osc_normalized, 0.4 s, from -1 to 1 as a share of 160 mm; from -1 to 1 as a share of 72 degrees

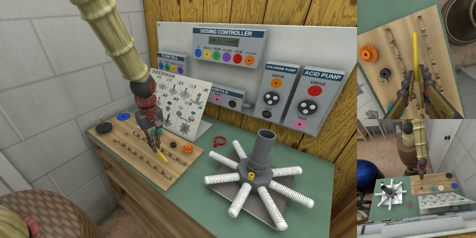R 531 -7 84, 6 0 -100, -88 48 -5, 8. Base. Camera 112 -348 571, 73 39 -56, 45 -89 -3

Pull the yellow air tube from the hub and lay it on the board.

[0.017, 0.227, -0.241, -0.006, 0.026, 0.183, 1.00, 0.000, 0.000, 0.000]
